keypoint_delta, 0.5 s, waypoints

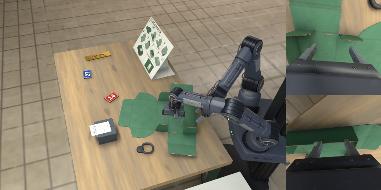R 367 1259 1056, -35 93 3, -10 0 -100, 66. L 210 1265 1020, 1 100 0, -100 1 10, 98. Base. Camera 1350, 2 72 70, 100 -3 0

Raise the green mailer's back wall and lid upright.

R497511501503502500503501500 L442543499499500501499501501 B500500500
